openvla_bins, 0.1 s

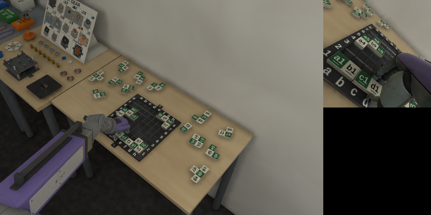R -190 118 1344, 0 66 75, 62 -59 52, 25, tips 15 27 122, 24 67 123, 6 66 123, -8 29 64, -17 31 56. Base. Camera 1907, 2 -67 -74

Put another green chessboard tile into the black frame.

128 128 129 128 130 131 31 128 123 130 128 130 128 128 131 130 128 128 130 128 128 128 128 128 128
